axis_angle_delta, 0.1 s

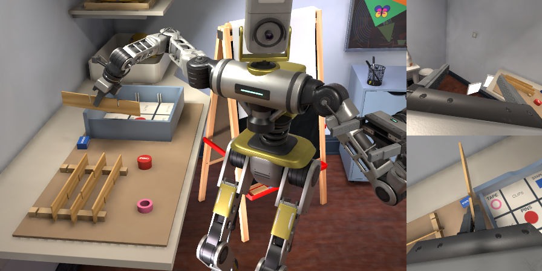R 202 -571 177, 13 -53 -84, -97 -23 -1, 4. L 379 377 369, 83 -55 -7, -56 -83 -1, 110. Base. Camera 1273 565 859, -74 -47 -48, -53 85 -1

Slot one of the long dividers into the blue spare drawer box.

right position: -5.2 -1.3 -0.1; rotation: 0.00 0.00 -1.00 15.5; gripper: 0.0
left position: 0.0 0.0 0.0
base: 0.0 0.0 0.0
